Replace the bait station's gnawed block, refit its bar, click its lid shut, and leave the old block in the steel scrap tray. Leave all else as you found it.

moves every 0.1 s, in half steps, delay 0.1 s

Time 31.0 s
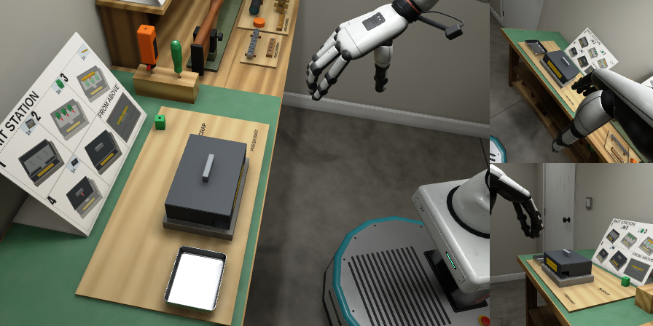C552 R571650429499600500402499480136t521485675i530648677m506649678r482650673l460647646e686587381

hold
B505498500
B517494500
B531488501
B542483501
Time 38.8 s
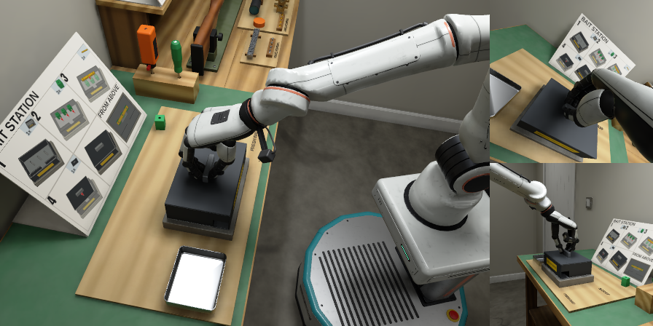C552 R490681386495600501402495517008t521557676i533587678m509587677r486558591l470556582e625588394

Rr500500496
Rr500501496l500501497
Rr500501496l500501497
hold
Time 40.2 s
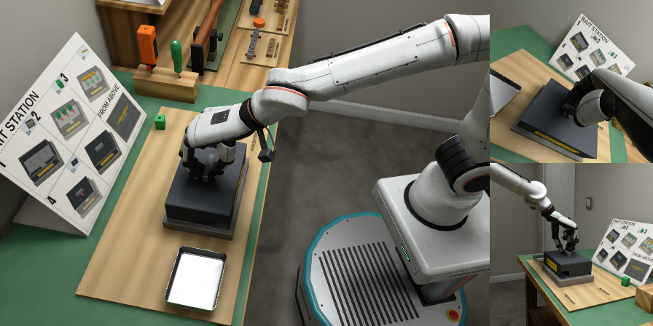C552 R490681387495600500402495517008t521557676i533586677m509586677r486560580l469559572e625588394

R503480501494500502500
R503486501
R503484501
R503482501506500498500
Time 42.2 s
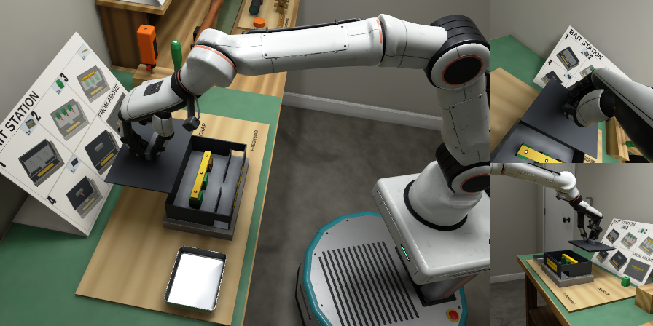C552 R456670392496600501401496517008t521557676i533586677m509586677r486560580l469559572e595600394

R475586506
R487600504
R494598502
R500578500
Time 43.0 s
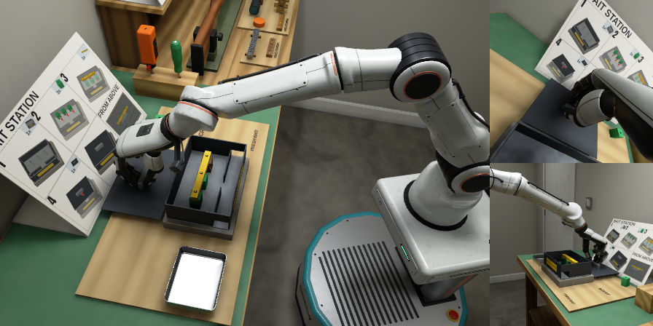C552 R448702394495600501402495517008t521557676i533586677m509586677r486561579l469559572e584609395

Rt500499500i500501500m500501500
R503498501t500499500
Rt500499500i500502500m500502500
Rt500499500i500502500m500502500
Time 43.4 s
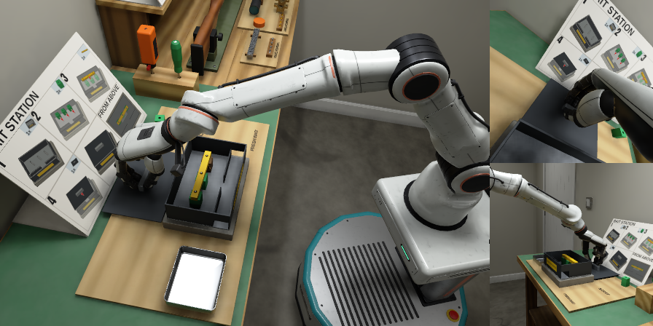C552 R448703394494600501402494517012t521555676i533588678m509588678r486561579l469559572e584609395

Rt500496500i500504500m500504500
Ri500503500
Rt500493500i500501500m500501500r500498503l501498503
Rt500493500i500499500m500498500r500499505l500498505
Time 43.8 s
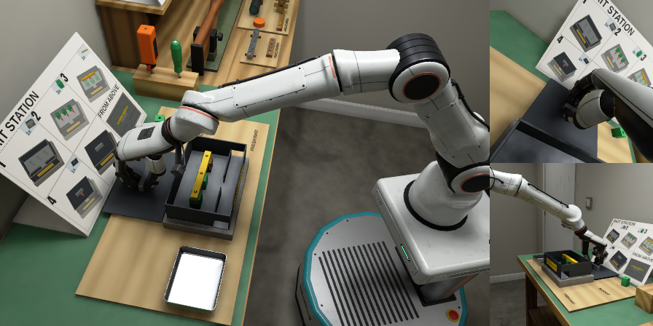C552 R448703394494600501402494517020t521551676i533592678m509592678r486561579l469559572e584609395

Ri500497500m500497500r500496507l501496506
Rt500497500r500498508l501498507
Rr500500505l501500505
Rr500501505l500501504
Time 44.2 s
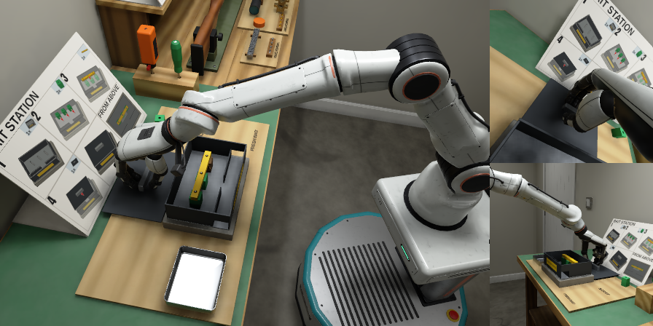C552 R448703394494600501402494517023t521545676i533589678m509589678r486557589l470555580e584609395

Rr500500503l500500503
R502494499
R502482499r500499502
R502466499
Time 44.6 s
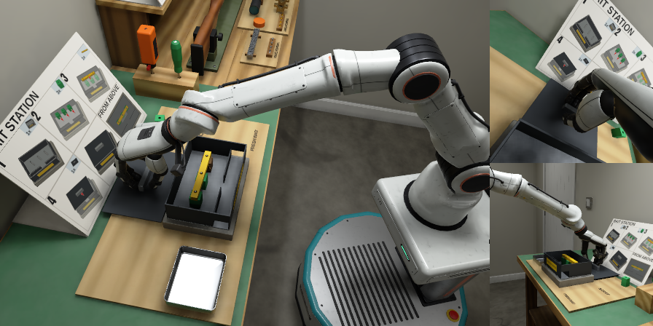C552 R448703394494600501402494517024t521544676i533589678m509589678r486558593l469555584e584609395

R504446501
R507432502
R521422499
R537420498
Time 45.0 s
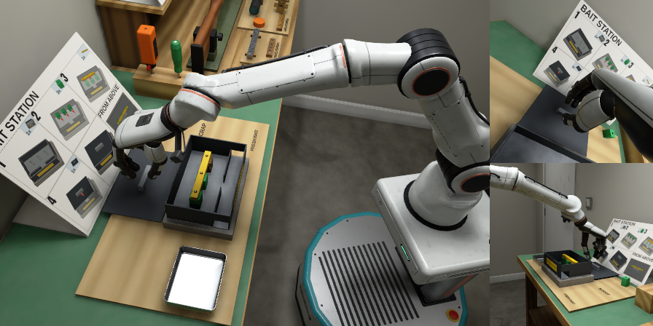C552 R449690394494600501402494517023t521544676i533589678m509589678r486557594l469555584e587606395

R560432497
R579450497500500500500
R592474497
R595490495500500500500
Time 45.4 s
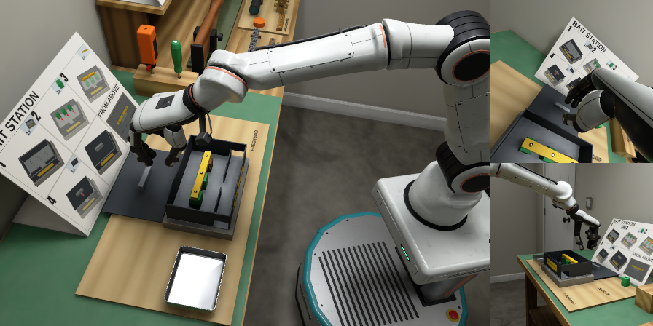C552 R463678393492600501402492517023t521544676i533589678m509589678r486557594l469555584e600597394

R592500497
R587502496
R566504497501500497500
R544506498
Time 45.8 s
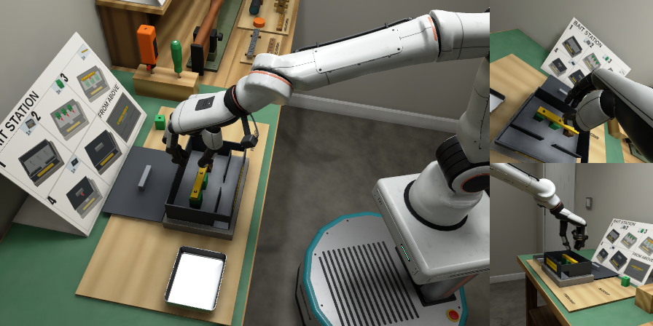C552 R482677392491600501402491517023t521544676i533589678m509589678r486557594l469555584e619589394

R522504501
R509502501
hold
hold
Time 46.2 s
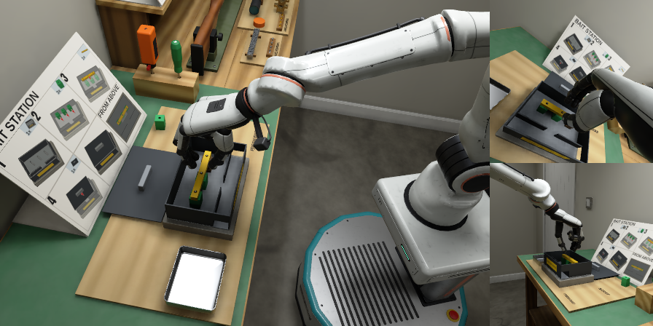C552 R486678392492600501402492517023t521544676i533589678m509589678r486557594l469555584e624588394

hold
hold
R503510501
R503524501
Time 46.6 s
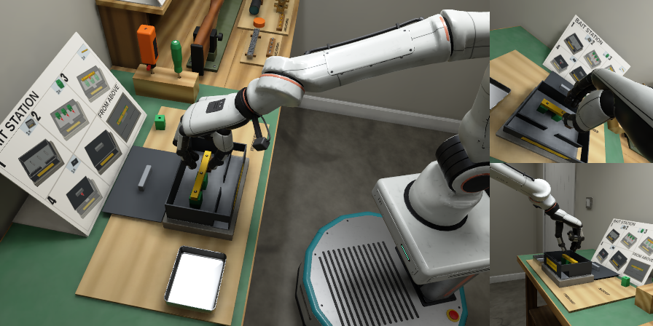C552 R486678392492600501402492517023t521544676i533589678m509589678r486557594l469555584e624588394

R503536501
R503536501
R504532501
R502524499
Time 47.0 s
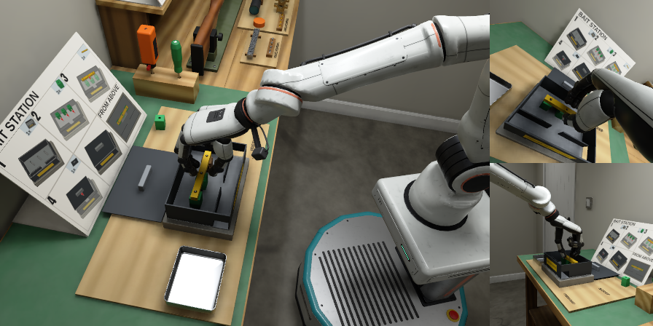C552 R486686392493600501402492517023t521544676i533589678m509589678r486557594l469555584e622588394

R502512499
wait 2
Rt500502500i500501500
Rt500504500
Rt500504500
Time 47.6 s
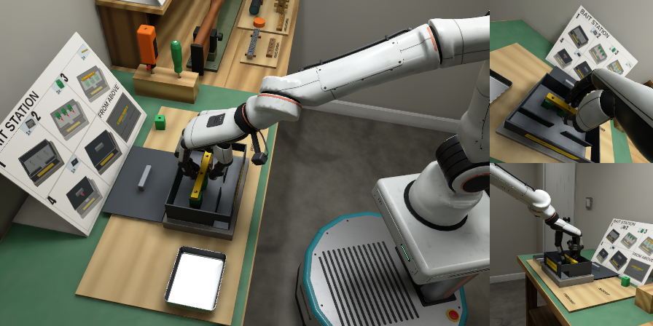C552 R486689392492600501402492517024t521545676i534590678m509590678r486557594l469555584e620589394

Rt500504500
Rt500504500
R503498501t500504500
Rt500504500
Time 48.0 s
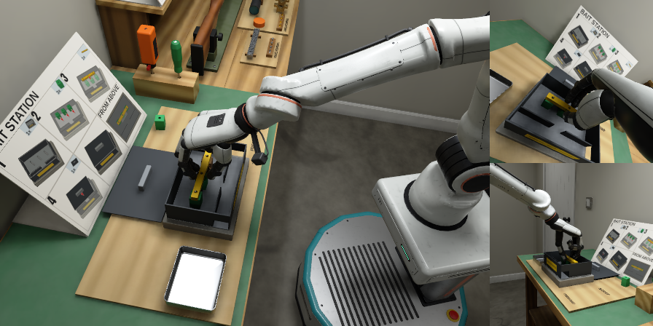C552 R486689392492600501402492517019t521550676i534590678m509590678r486557594l469555584e620589394

Rt500503500
Rt500503500
Rt500503500
Rt500504500
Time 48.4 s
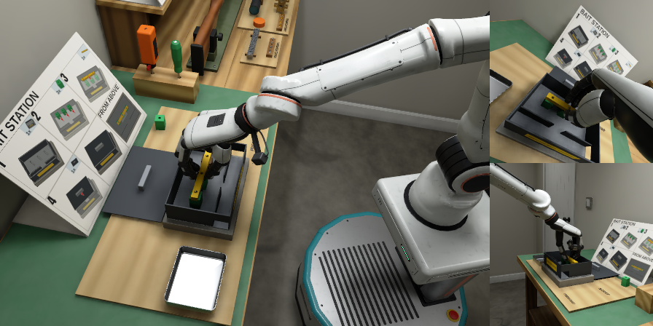C552 R486688392492600501402492517014t521554677i534590678m509590678r486557594l469555584e621589394

Rt500502499i500499500m500498499r500500499
Rt501506497i500497499m500496498r500501496l501501497
Rt501509497i499495499m500494498r500500496l501501496
Rt501509497r500500496
Rr499500496l501501497
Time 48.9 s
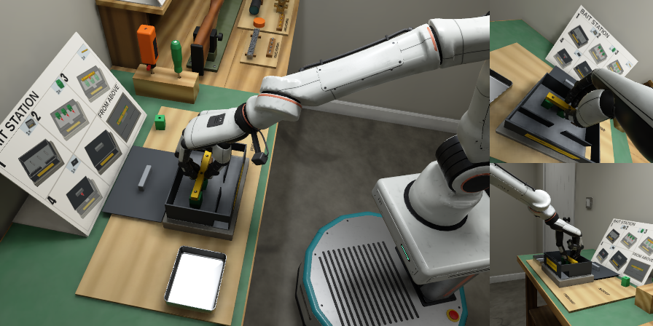C552 R486689392492600501402492517012t522556676i533589678m509589678r486557590l470556581e621589394

Rm499494498r499500496l501501497
Ri500496499r500501496l500501497
Rr500501496l500501497
R503496501
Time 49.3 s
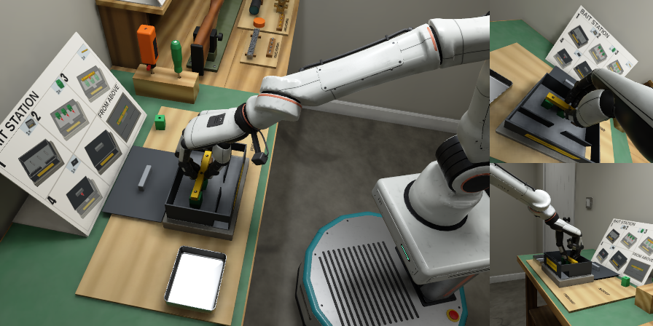C552 R486689392492600501402492517012t521556676i533589678m509589678r486558585l470558577e621589394

R503488501r500501496l500501497
R502480499
R502476499r500501497l500501497
R501476502r499502498
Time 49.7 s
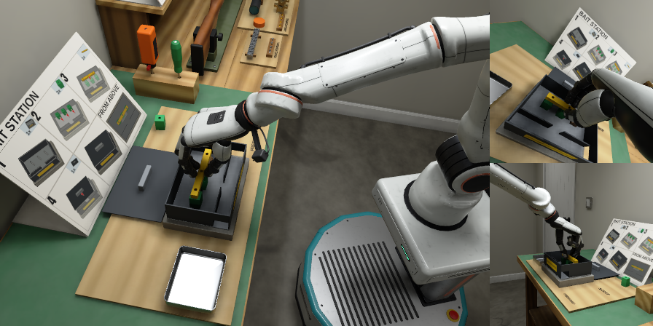C552 R486686392492600501402492517012t521556676i534589678m509589678r486559581l469559574e621588394

R492472503
R480468504
R454472509
R427478514
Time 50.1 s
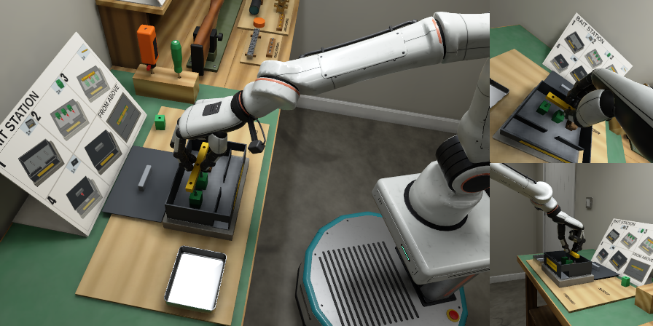C552 R483680393492600501402492517012t522556676i534589678m509588678r486560579l469560572e621589394

R409488518
R405498517
R406514517
R415530516
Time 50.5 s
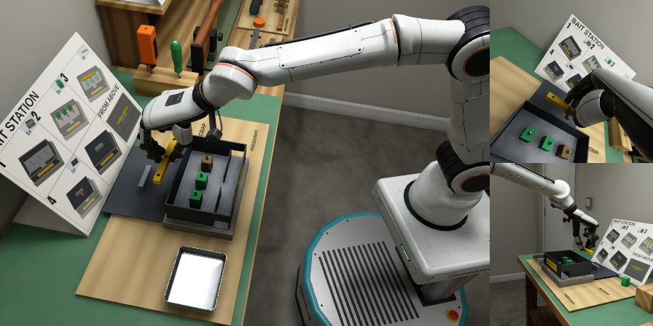C552 R463678396494600501402494517012t522556676i534589678m509588678r486560579l469560572e604595395

R435552513499500504500
R454564509
R477558506
R492542503
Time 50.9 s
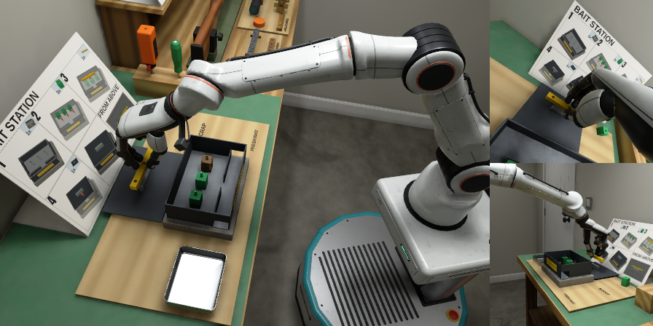C552 R451689398494600501402494517012t522556676i534589678m509588678r486560579l469560572e589604396

R502520499
R502506499
hold
hold
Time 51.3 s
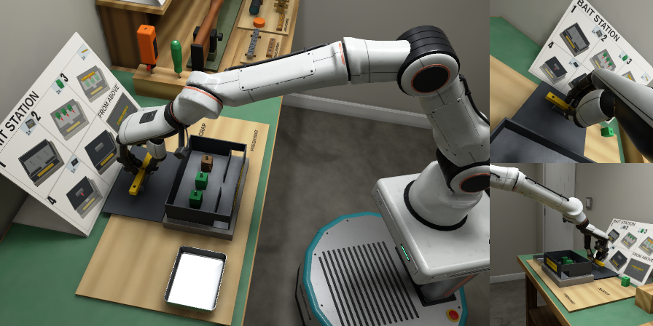C552 R449695398492600501402492517012t522556676i534589678m509588678r486560579l469560572e587606396

hold
hold
R502504499501496502500
R502512499501494504500
R503516501501496504500
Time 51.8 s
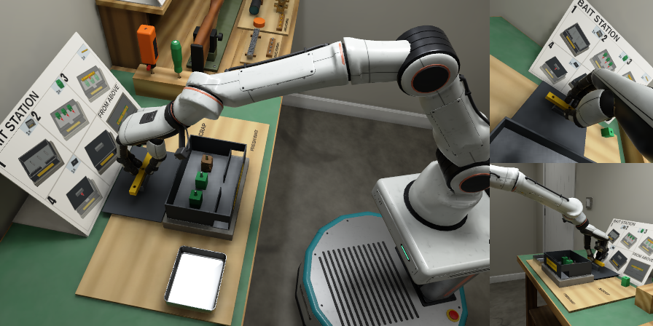C552 R449695398492600501402492515012t522556676i534589678m509588678r486560579l469560572e587606396

R503514501
R503508501t500508497i499495498m500496498r500501500
R502502499498498501500
hold
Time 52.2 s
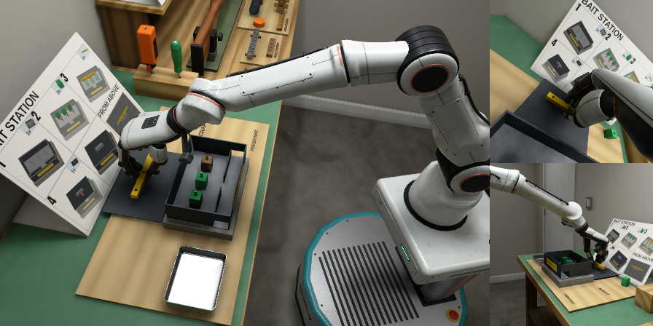C552 R449698398490599502401490514012t522556676i534589678m509588677r486560579l469560572e587606396

R503498501500500500500
hold
R502498499
Rt500506498i500497499m500497499
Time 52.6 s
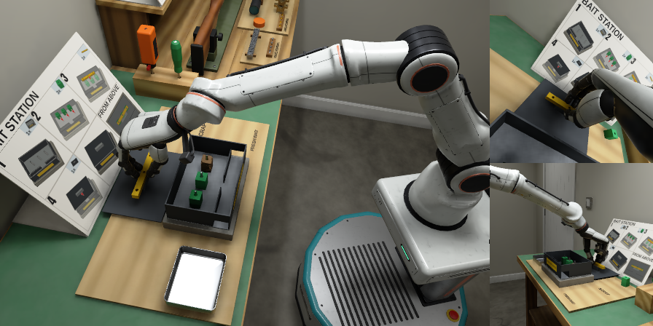C552 R449698398490599501401490513012t521555676i533588677m509588677r486561580l469560572e587606397

Rt500502500i500499500m500499500
Rt500499500i500501500m500501500
Rt500499500i500501500m500501500
Rt500498500i500502500m500502500
Rt500498500i500503500m500503500
Rt500497500i500503500m500503500
Rt500492500r500498503l500499502
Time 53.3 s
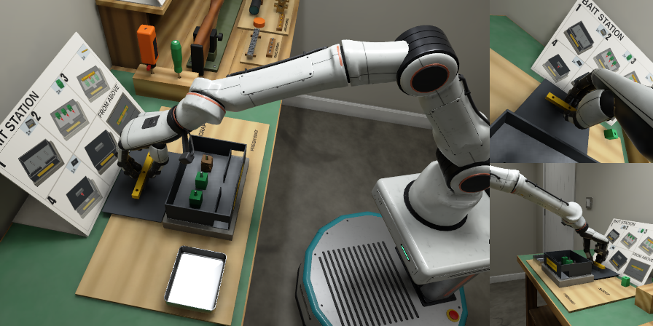C552 R449698398490599501401490513018t521552676i534592677m509592677r486561580l469560572e587606397

Rt500491500m500499500r500495505l501497507
Ri500499500m500498500r500498509l501498505
R503496501t501496500i500498500r500499505l501498508
R502480499i500498501r500500503l501499506
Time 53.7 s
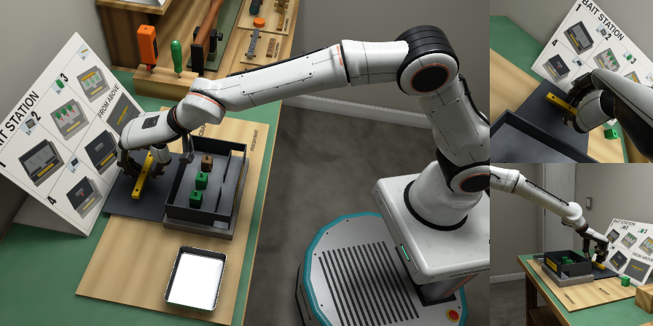C552 R449698398490599501401490513027t521543676i534592677m509591678r486557587l469557578e587606397

R502460499r500500503l501498504
R500434500r500500503l501500502
R501420502r500500503
R503428501r500500503l500500501
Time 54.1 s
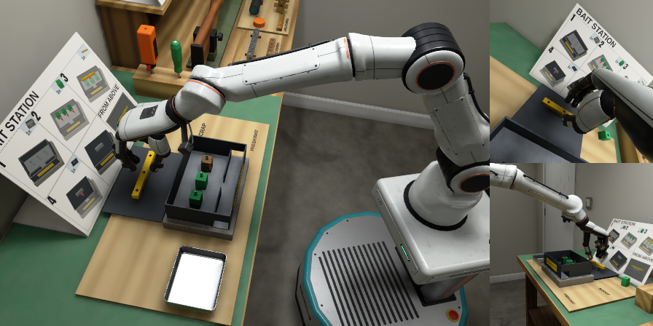C552 R449688398490599501401490513028t522542676i534591678m509591677r486557591l470555584e589604396

R502450499
R502474499r500500502
hold
hold
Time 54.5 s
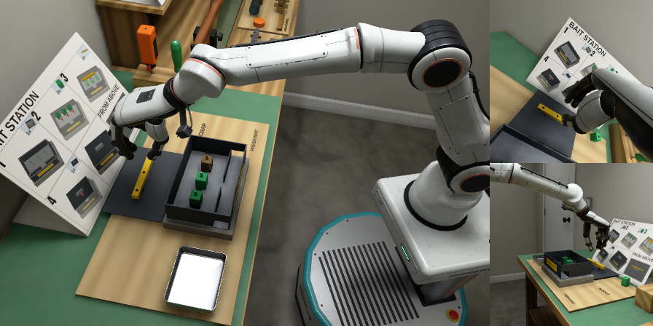C552 R449679398490599501401490513028t522542676i534591678m509591677r486557594l470555584e591603396

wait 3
Rt500498501i500503501
Rt499486503i499517503m499491494
Rt500468504i495534503m498474468
Rt500453499i490547498m499472445
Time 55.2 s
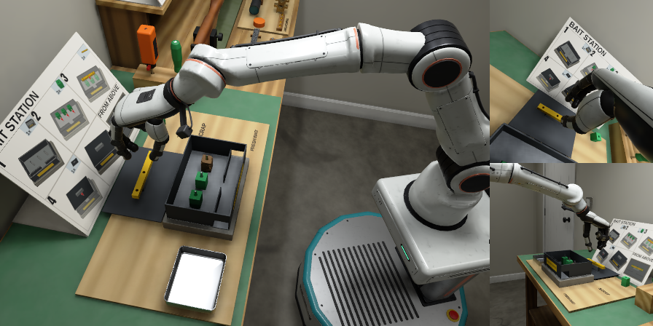C552 R449680398490599501401490513039t521533679i533603681m508584673r486557594l470555584e591603396

Rt501463497i491535496m500485443
Rt500475495i497521495m501500468
Ri497507497m501500486
Rm501500495
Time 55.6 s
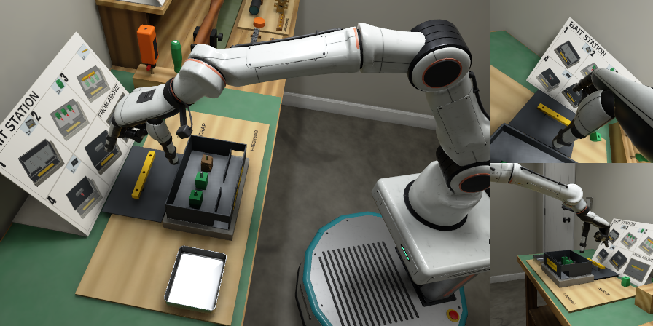C552 R449680398490599501401490513093t521489677i524644678m508562611r486557594l470555584e591603396

hold
R509494501t500510502i499489502
R523488505t500516502i499483502
R541484507500502500500t500516501i500483501
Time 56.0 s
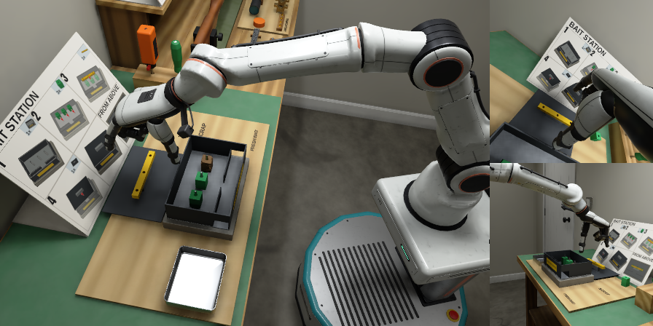C552 R450679398490599501401490513090t521490676i521641678m509562606r486557594l470555584e592602396

R559488512t500510500i500488500
R570492512499502498500t500510499i500488500
R572496514499502496500t500512500i500487500
R572498514501502496500t500512500i500488500
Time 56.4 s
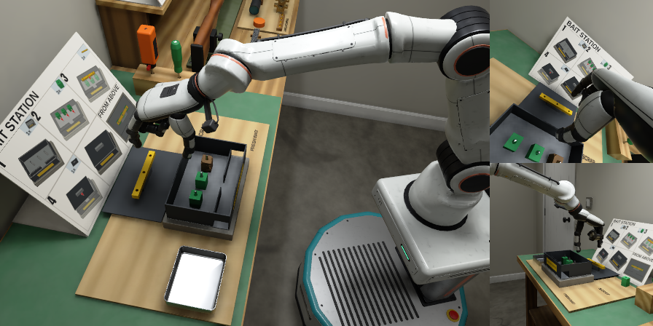C552 R463677401490599501402490515063t521507677i521621678m509562606r486557594l470555584e602596397

R573498516501502496500t500511500i500488500
R572498514t500510500i500488500
R572500514501502496500t500510500i500488500
R568502513t500510500i500488500
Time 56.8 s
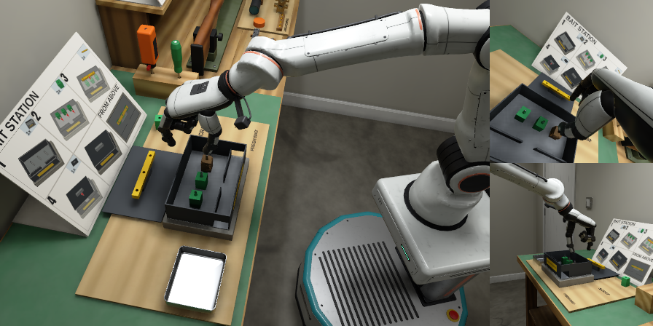C552 R478677404491600501402491516041t521522677i521606678m509562606r486557594l470555584e616590397

R554504511499502496500t500510500i500495500
R536504507t500510500i500495500
R516502503t500501500i500496500m500500499
R504500501t500503499i500491499m500500497r500501497l501501498
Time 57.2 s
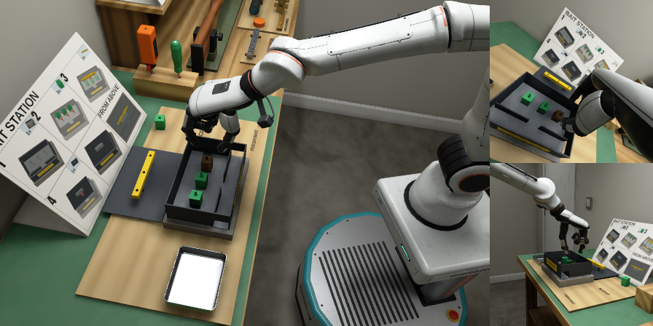C552 R488678406492600501402492517024t521534677i522597678m509562606r486557594l470555584e626587397

Rt500503500i499499500m499500500r500501500l501500500
Ri500498499m500500501
Rt500500501i500503500m500500502r500500501
Rt500502500
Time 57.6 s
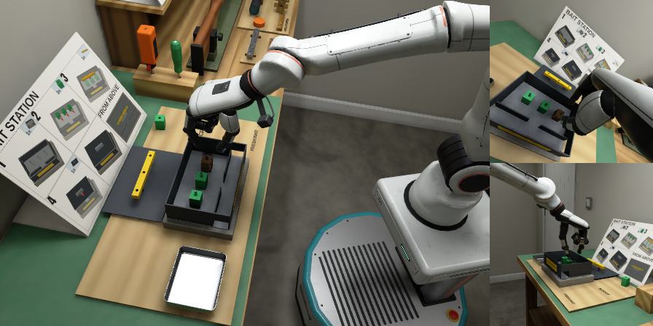C552 R488678406493600501402493517020t521536677i522593678m509562605r486557593l470555584e625587397

hold
R502500499
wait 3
R503512501
R503526501
